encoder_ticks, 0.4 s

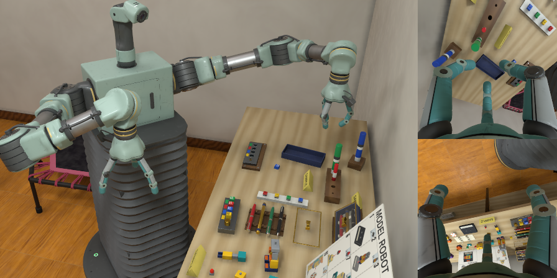R joints 98 36 -72 113 -128 138 117, 425 -156 215, 0 0 -100, 0 100 0, 142, tips 0 -82 147, 71 41 147, -71 41 147. L joints 123 65 -110 70 -128 130 -119, 472 550 231, 0 0 -100, 26 -97 0, 49, tips 0 33 146, 28 -17 147, -28 -16 146. Torso joints 263. Base. Camera 1360 -450 944, -73 43 -53, 50 87 1
3159,2462,1232,3335,596,3623,3384,142,0,-82,147,71,41,147,-71,41,147,3450,2786,791,2839,593,3532,692,49,0,33,146,28,-17,147,-28,-16,146,263,0,0,2048

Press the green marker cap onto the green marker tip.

done
